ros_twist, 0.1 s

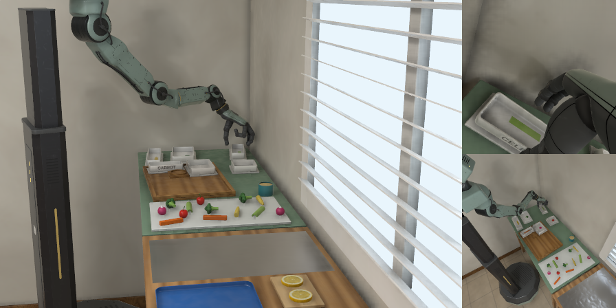R 791 197 64, 0 0 -100, 90 -43 0, 80, tips 19 6 149, 31 105 150, 9 106 150, -14 48 80. Base. Camera -500 -2372 743, 43 87 -25, 90 -44 0

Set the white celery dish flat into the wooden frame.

twist: {linear: {x: 0.000, y: 0.000, z: 0.000}, angular: {x: 0.00, y: 0.00, z: 0.00}}
gripper: {position: 0.080}
thumb: {thumb_x: 0.000, thumb_y: 0.000, thumb_z: 0.000}
index: {index_x: 0.000, index_y: 0.000, index_z: 0.000}
middle: {middle_x: 0.000, middle_y: 0.000, middle_z: 0.000}
ring: {ring_x: 0.000, ring_y: 0.000, ring_z: 0.000}
cmd_vel: {linear: {x: 0.000, y: 0.000}, angular: {z: 0.00}}
